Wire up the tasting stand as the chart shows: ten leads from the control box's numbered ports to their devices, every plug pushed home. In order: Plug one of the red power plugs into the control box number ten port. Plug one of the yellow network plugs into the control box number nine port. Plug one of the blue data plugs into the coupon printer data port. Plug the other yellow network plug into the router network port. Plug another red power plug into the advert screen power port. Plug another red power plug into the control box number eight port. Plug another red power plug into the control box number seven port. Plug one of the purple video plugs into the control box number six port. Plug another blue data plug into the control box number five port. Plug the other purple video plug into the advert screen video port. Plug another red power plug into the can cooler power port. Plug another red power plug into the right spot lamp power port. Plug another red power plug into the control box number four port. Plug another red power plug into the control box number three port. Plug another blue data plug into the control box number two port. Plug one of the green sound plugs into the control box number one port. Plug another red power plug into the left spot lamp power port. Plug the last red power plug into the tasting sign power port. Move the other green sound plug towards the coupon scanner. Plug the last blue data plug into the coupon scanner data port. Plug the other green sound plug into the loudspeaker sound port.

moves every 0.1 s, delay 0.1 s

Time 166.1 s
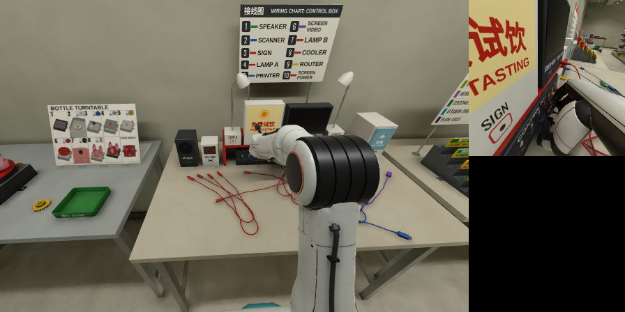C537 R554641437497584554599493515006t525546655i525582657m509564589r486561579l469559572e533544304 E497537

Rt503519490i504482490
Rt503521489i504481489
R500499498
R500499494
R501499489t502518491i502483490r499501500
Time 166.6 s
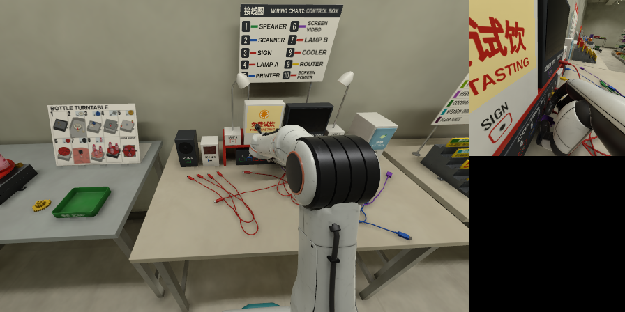C537 R554642437497584554599493515005t525547655i527582658m509564589r486561579l469559572e533544304 E497537

Rt502513494i501487493m500500499r499501499l500501499
Rt501510495i500491495
R500499499i501490495
Ri502491495m500500501l501500501
R500499499
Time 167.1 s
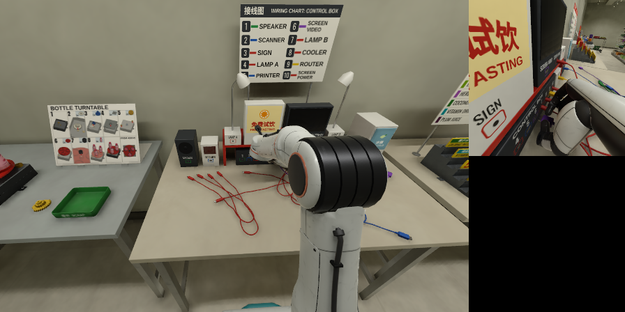C537 R554641434497584554599493515006t525546655i525582658m509564588r485562578l468560571e533543302 E497537

Rr500500501l501499501
hold
hold
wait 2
R500499493t501509496
R499499488t501508497i501493496
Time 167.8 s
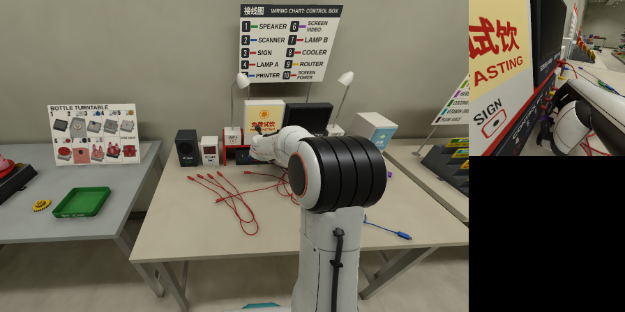C537 R554642435497584553599493515006t525547655i526582658m509564589r485561579l468559572e533543302 E497537

R499499486t501507497
R497499487t501506497i501494497
R491502485499500501500i501495497
R485505483499501502500t501505498
R482507482499501502500
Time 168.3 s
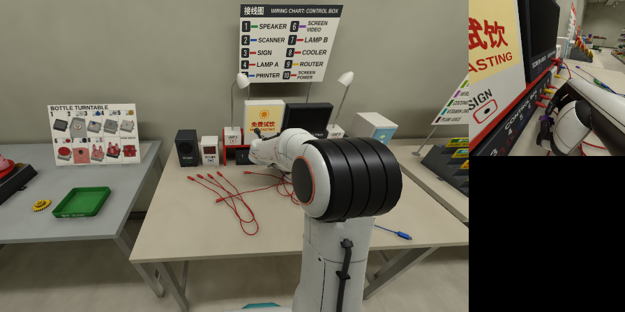C537 R553642429497584554599494515006t526547655i526582658m509564589r485561579l468559572e533541296 E497537

R481507482499501502500t500505498
R481506482499501503500t500506497i501494497
R483507483498501503500t500507497i501493497
R489507487
R495507492t501508497i502492496
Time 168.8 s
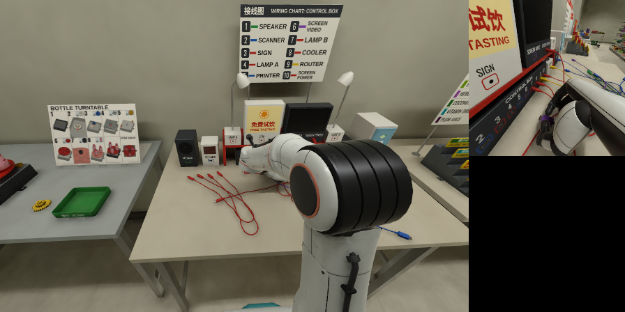C537 R542646418495585552599498513006t525547655i525583657m509564589r485561579l468559572e531539292 E497537

R497507495t501507497
R498507495t501505498i501495497
R498507494t500504499i500496498m500499501r500499501l501500501
R498506495m500499502
R499503497t500504498m500499503r500499502l501499502
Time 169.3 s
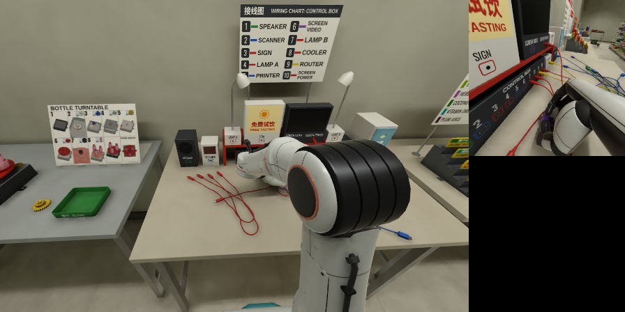C537 R540650415494585552599499513006t525547655i526583657m509564589r485561580l468559572e530539292 E497537

R500501498
hold
hold
hold
Rt501505498i501495497
Rt501504499i501496498
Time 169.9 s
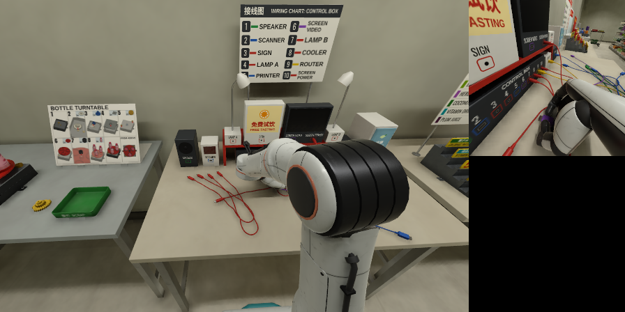C537 R539651415494585552599499513005t525546655i525582657m509563592r486560582l469558574e530539292 E497537

Rt500503499i500497499
Rt500501500i500499500
Rt500499500i500501500
Rt500498500i500502500
Rt500497500i500503500
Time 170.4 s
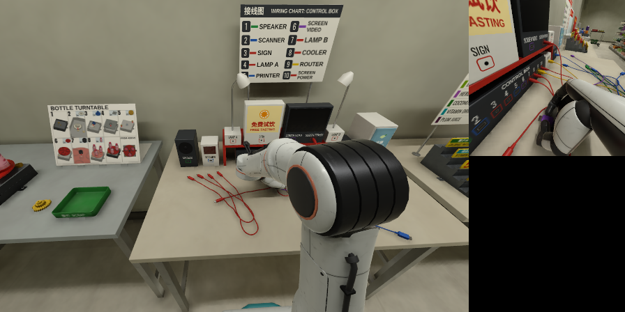C537 R539652414494585552599499513006t525546655i526583657m509563592r486560582l469558574e530539292 E497537

Rt500497500i500503500
Rt500495500i499507500m500499502r500499502l500499502
Rt499492500i499510499m500499507r500500504l500500504
Rt499495500i499508499m500500509r500500505l500500505
Rt499498500m500500509r500500505l501500504
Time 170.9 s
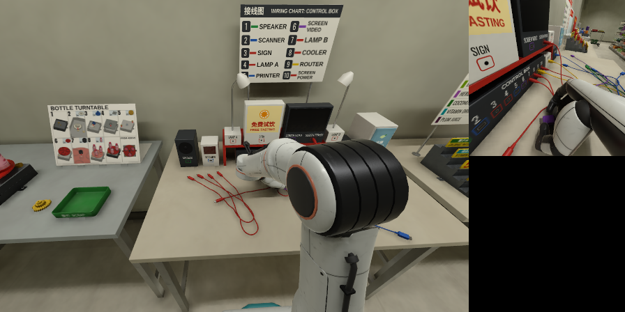C537 R539652414494585552599499513018t525538655i525593657m509562597r486560585l468558577e530539292 E497537

Rm500500506
Rr500500503l501500502
Rt500501500m500500502r500500503l500500502
Rl500500502
Rr500499502l500499502
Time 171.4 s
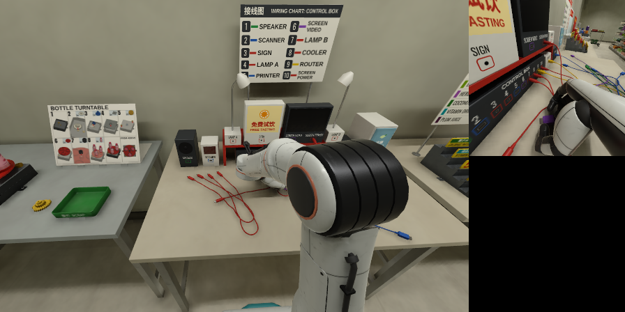C537 R539652414494585552599499513020t524538655i524595656m509562604r486560590l469557581e530539292 E497537

Rl501499501
R500498498r500499501l501499501
R498492493r500499501l501499501
R496487488r500499501
R497490490r500499501
Rr500499501
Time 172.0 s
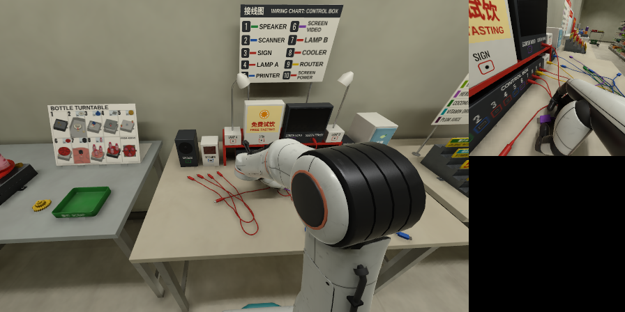C537 R538648411494585552599499513019t524538655i524595656m509562605r486558593l470556584e530538289 E497537

hold
R501500500
Rt500498500i500501500
R503500499500494500500
R505500498501488500500
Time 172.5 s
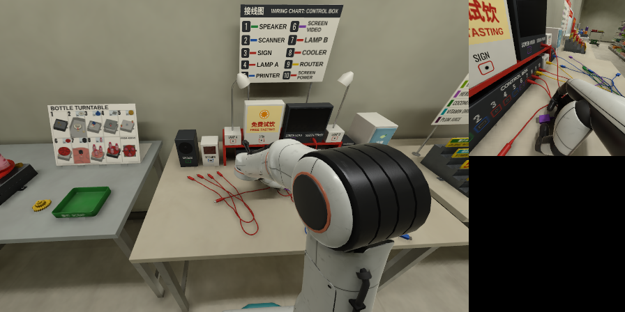C537 R538648411493585552599499514020t524538655i524596657m509562605r486557594l470556584e530538288 E497537

R506500496501486500500
R505499496501487500500
R503499497500492500500
hold
hold
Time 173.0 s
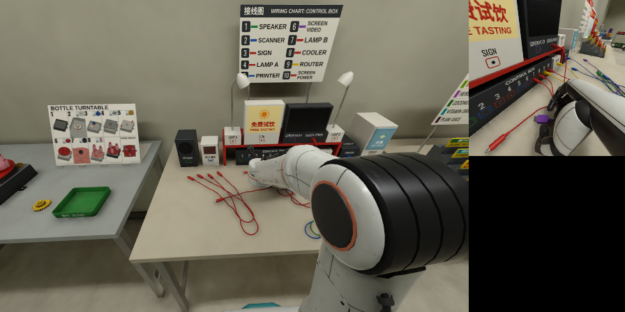C537 R540649410483585549594499534021t524537655i524596657m509562605r486557594l470556584e533536282 E497537

hold
R501500501
R502502502
R503502502
R503502501
R503502501501499501500
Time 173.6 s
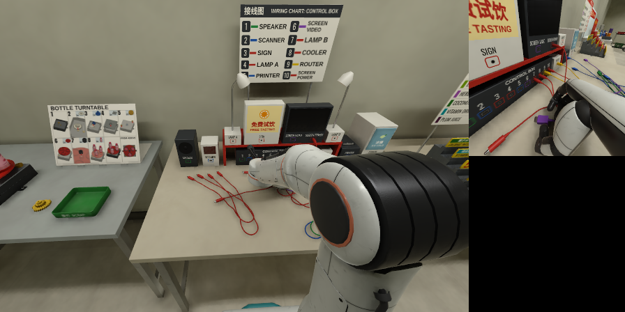C537 R540649411484585549594499534021t524537655i524596657m509562605r486557594l470556584e533536283 E497537

R503502501
R502502500500500500500
R501503500
R501503500
R501503500
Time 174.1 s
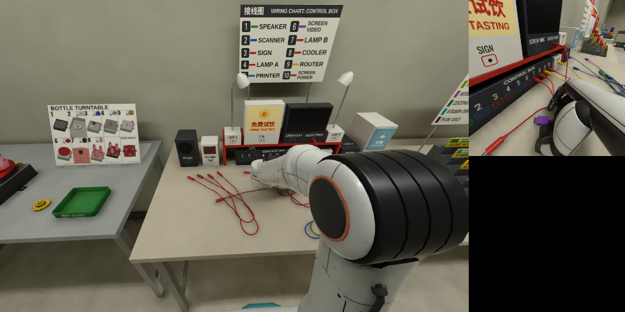C537 R541651411483585550594499534021t524537655i524596657m509562605r486557594l470556584e534537284 E497537

R501503499
R500503499
R500503499
R501503499
R501503500
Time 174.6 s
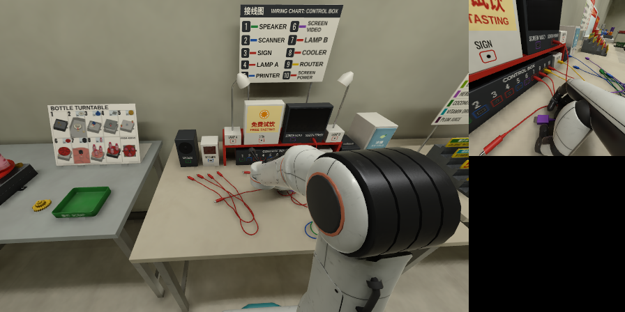C537 R541653411483585550594499534021t524537655i524596657m509562605r486557594l470556584e533537285 E497537

R501503500i499500500
hold
R500499499t499500500
hold
hold
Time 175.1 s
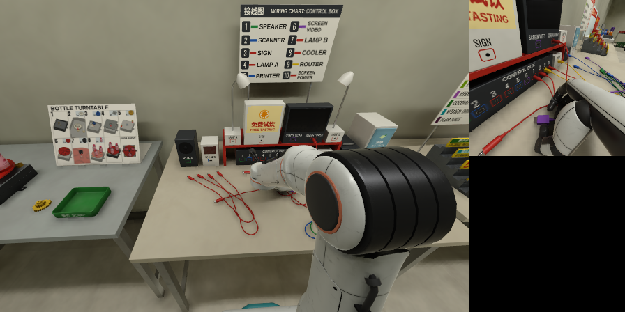C537 R541654412483585550594499534021t524536654i524596656m509562605r486557594l470556584e533537286 E497537

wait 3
R501501499t501505500i501495500
R501501498
Ri501495500
R500501499t500502500i500495500
Ri500495500
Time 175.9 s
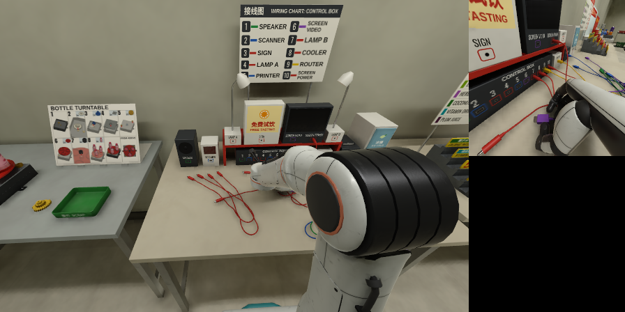C537 R541654411483585550594499534014t525541654i525591656m509562605r486557594l470556584e533537286 E497537

Rt499502500i500495500
Rt499503500i500495500
Rt500504500i501495500
Rt500504500i501495500
Rt500501499i500498499
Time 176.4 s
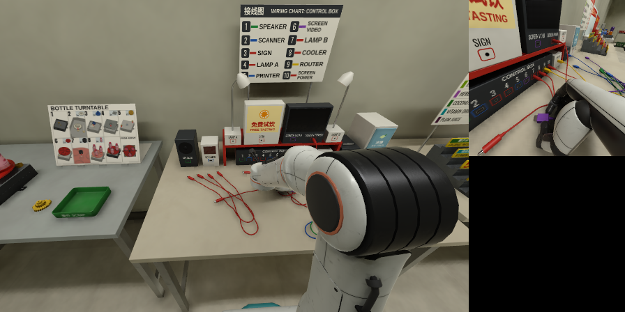C537 R541654411483585550594499534008t525544654i526584657m509562605r486557594l470556584e533537286 E497537

Rt500506498i501494497m500500497r500501497l501500498
Rt501511496i502490495m500499495r500500496l501501496
Rt501512496i502489495r500500496
Rm500500495r500500496l501501496
Rm500500495r500500496l501501497
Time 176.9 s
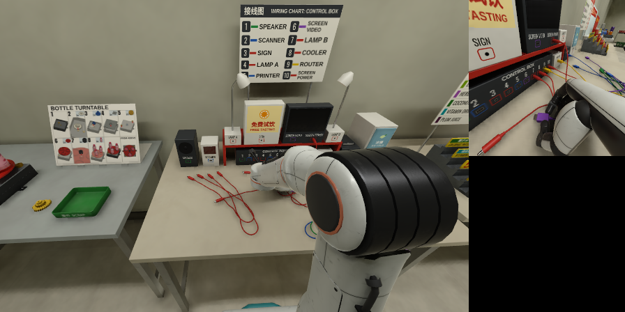C537 R541654411483585549594499534005t526545654i526582656m509561600r486557590l470557580e533537286 E497537

Rr500501496l501501497
Rt500512496m500500496r500501496l500501497
R501498500i502489496m500500496r500501496l500501497
R501490499502500500500
R502480500504501500500t500510496i502490496m500501496r499501496l500501497
